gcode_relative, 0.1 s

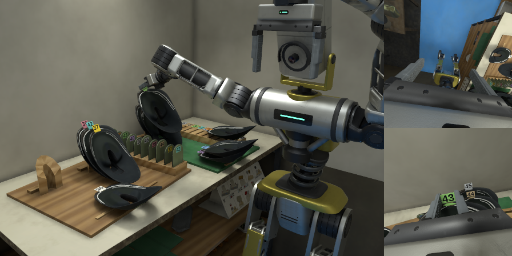R -63 -818 308, 2 -88 -47, -100 -1 -1, 31. L 395 84 531, 0 0 -100, 0 -100 0, 110. Base. Camera 1032 366 628, -74 -60 -31, -63 78 1

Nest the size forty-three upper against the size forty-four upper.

T1 G91 G1 X-16.8 Y-2.3 Z-16.2 A0.1 B0.2 C-0.1 S0.7
